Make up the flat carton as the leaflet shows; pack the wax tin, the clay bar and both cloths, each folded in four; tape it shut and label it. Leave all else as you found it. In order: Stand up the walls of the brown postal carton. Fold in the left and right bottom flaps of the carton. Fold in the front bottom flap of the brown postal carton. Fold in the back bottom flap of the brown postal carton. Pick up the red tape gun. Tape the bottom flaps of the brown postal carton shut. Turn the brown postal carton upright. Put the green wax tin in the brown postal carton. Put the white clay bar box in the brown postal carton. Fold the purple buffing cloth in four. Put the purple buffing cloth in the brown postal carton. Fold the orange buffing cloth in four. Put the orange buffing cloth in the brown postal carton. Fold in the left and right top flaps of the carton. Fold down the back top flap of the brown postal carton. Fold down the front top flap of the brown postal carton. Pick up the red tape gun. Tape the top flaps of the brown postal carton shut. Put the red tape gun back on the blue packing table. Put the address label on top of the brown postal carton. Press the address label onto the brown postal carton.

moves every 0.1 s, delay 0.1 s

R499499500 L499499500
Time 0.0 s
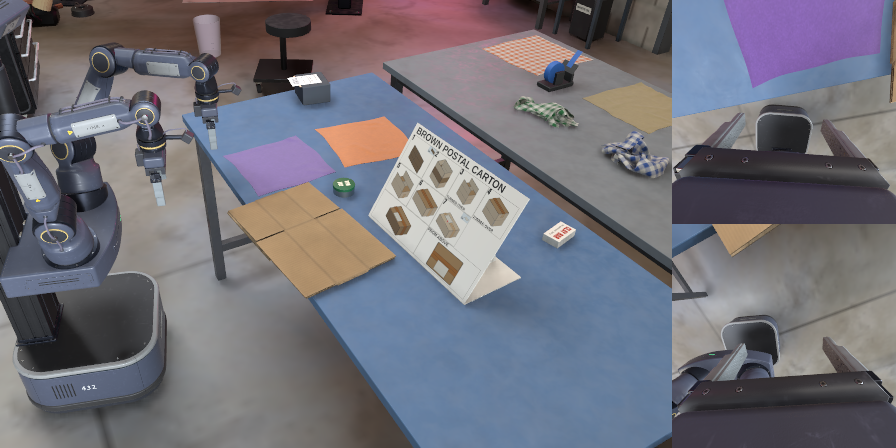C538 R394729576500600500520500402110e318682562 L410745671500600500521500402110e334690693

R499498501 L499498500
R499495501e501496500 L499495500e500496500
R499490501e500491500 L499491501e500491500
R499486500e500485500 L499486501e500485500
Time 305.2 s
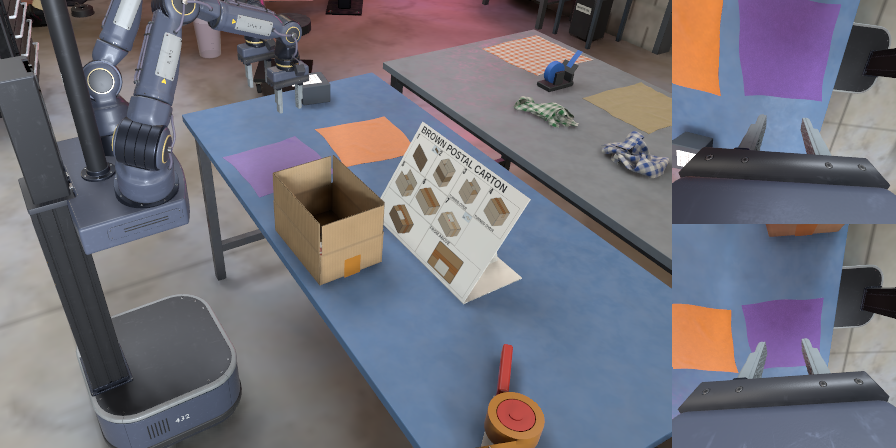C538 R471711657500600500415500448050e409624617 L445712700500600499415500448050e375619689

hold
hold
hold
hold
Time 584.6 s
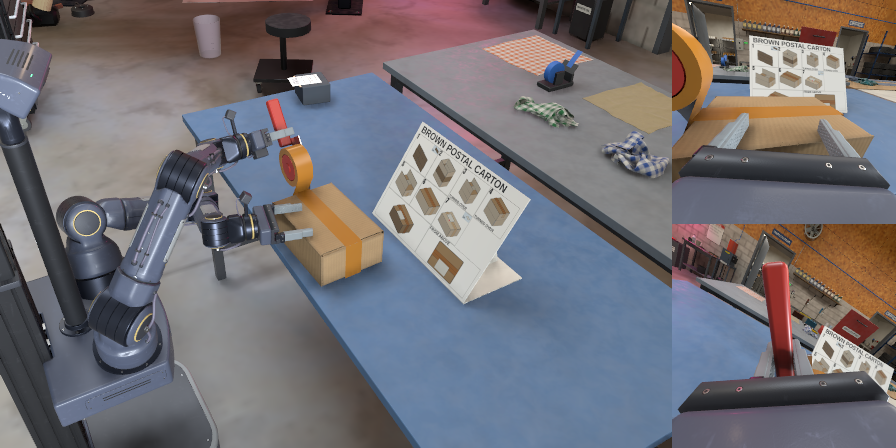C538 R474713627585500553543442431022e424683524 L487744567596505529529500404100e407771618

R501495496500500500500
R501496496500500500500
R501496496500500500500
R502496495500500500500
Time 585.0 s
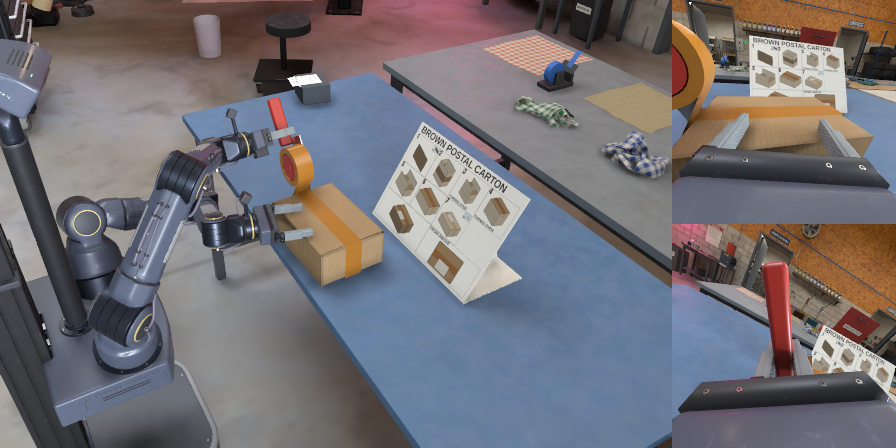C538 R475712626585500553544445429022e424683523 L487744567596505529529500404100e407771618

R502496496500500500500
R502496496
R501496496499500499500
R501497496499500499500
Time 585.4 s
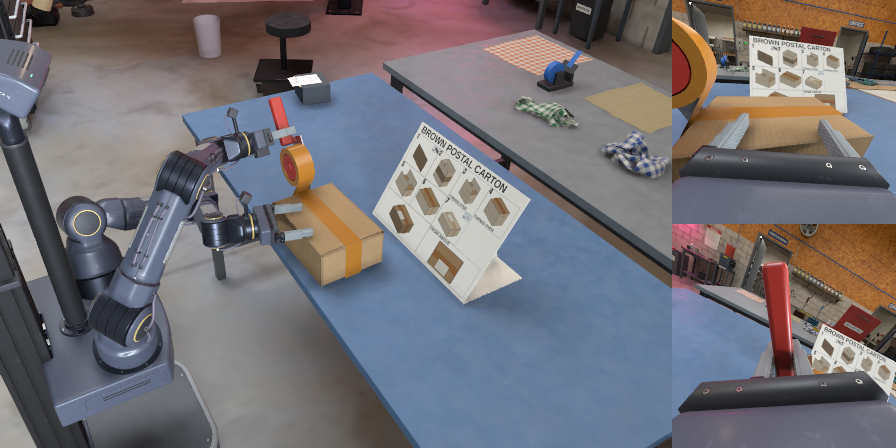C538 R476711625585500553545448428022e424682522 L487744567596505529529500404100e407771618

hold
hold
hold
R494501510494500497500
R487502521491500494500
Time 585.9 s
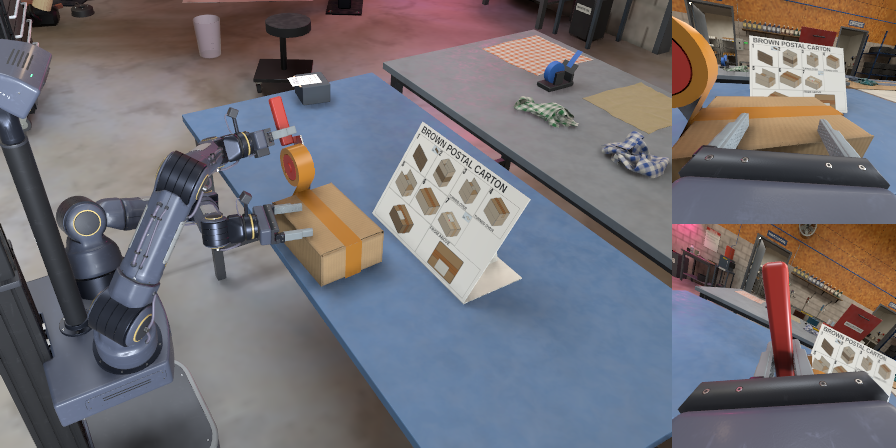C538 R476710625585500553545449427022e424682521 L487744567596505529529500404100e407771618

R480500529489500493500
R478497532490500493500
R478494532490500494500
R479495530490499494500
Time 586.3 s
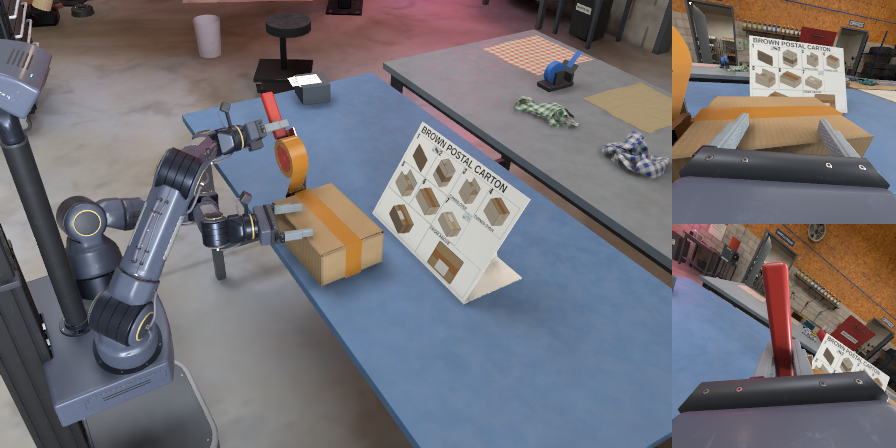C538 R469711636585500552540436435022e420685531 L487744567596505529529500404100e407771618

R486495520493499495500
R494498507
hold
hold
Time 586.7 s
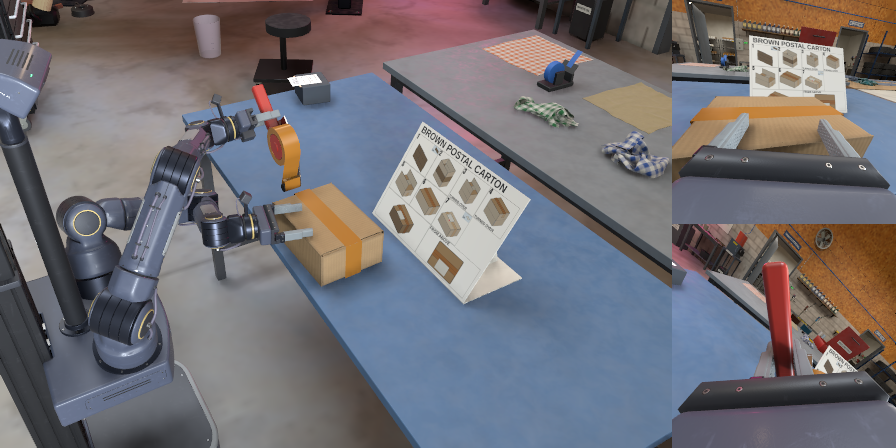C538 R464710644585500553536428441022e416689538 L487744567596505529529500404100e407771618

hold
hold
R501499498
hold
R501499498
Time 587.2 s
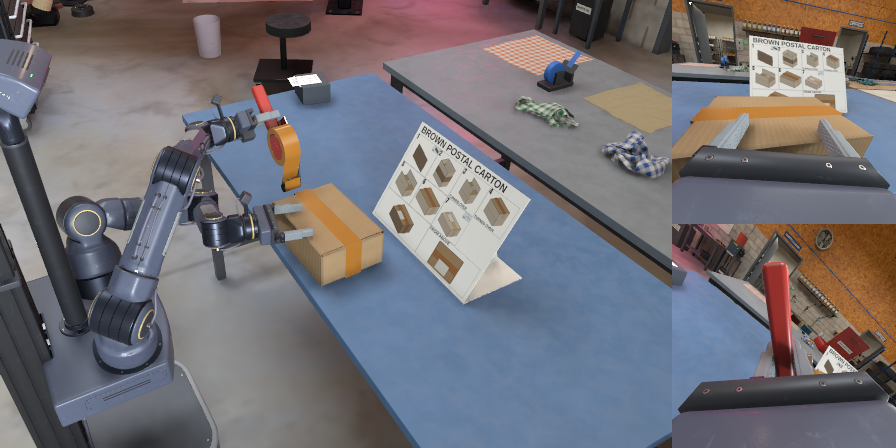C538 R464710644585500553537428441022e416689538 L487744567596505529529500404100e407771618

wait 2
R500497499 L501508499
R500494499e504497500 L501504499e500498499
R499489499e504492500 L500499499e500493499
R500485499e502486501 L500492499e499488500
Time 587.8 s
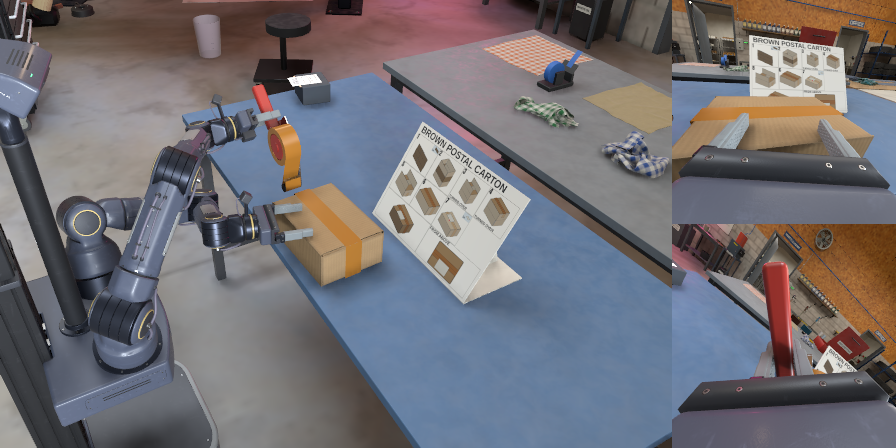C538 R464709644585500553537428441022e417688537 L487744567596505529529500404100e407770618

R498480499e500481501 L499483499e500482500
R498475499e499478500 L499476499e500477500
R498472499e499477500 L499472499e501475500
R499472499e500477500 L499472499e501474500
